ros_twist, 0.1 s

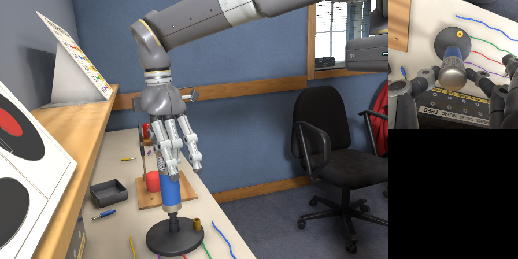R 642 23 219, 0 0 -100, -45 89 0, 40, tips 0 -34 175, 30 95 176, 0 29 177, -30 107 171. Base. Camera 587 650 430, -2 -97 -23, -100 4 -8

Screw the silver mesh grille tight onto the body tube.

twist: {linear: {x: 0.000, y: 0.000, z: 0.000}, angular: {x: 0.00, y: 0.00, z: 0.00}}
gripper: {position: 0.026}
thumb: {thumb_x: 0.000, thumb_y: -0.279, thumb_z: 0.119}
index: {index_x: 0.000, index_y: 0.000, index_z: 0.000}
middle: {middle_x: 0.000, middle_y: 0.389, middle_z: 0.240}
ring: {ring_x: 0.000, ring_y: 0.000, ring_z: 0.000}
cmd_vel: {linear: {x: 0.000, y: 0.000}, angular: {z: 0.00}}
